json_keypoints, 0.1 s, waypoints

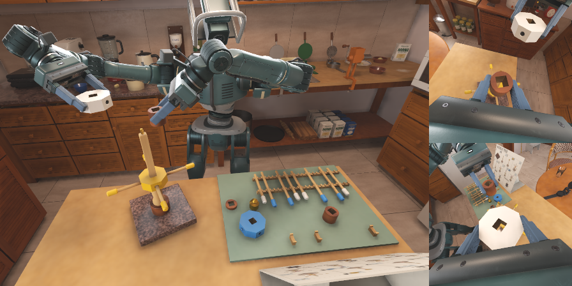R 544 -253 430, 13 75 -64, 99 -17 0, 80. L 550 -85 394, 18 -74 -65, -97 -24 0, 41. Base. Camera 1044 138 655, -82 -12 -56, -13 99 -3
{"right": {"points": [528.7, -343.9, 507.5, 494.7, -245.0, 430.3, 593.1, -261.7, 430.1]}, "left": {"points": [527.8, 3.3, 472.1, 520.5, -92.2, 393.8, 579.3, -77.6, 393.9]}, "base": [0.0, 0.0, 0.000]}

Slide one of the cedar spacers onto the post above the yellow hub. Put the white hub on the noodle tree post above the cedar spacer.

{"right": {"points": [528.4, -344.0, 507.8, 499.2, -245.9, 430.8, 587.8, -261.0, 430.3]}, "left": {"points": [538.0, -40.6, 466.9, 536.1, -135.1, 388.7, 585.3, -122.7, 389.0]}, "base": [0.0, 0.3, 0.000]}
